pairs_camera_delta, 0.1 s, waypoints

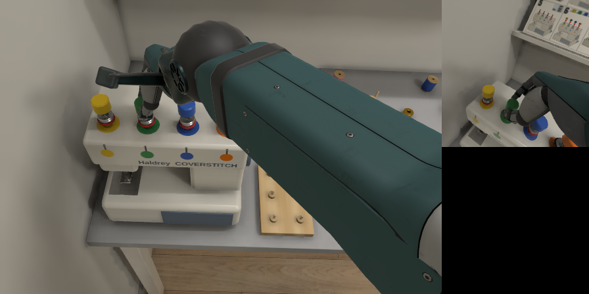R -119 -68 527, -44 52 73, -7 -83 55, 14, tips 13 26 124, 16 67 126, 7 44 65. Base. Camera 687, 4 -57 -82

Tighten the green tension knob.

position x=+2 y=+0 z=+0 rotation rx=+0.1 ry=+0.1 rz=-0.2 grip=+10 thumb thumb_x=+0 thumb_y=-8 thumb_z=+0 index index_x=+0 index_y=+8 index_z=-1 middle middle_x=+0 middle_y=+0 middle_z=+4 | base forward=+0 left=+0 turn_left=+0.0
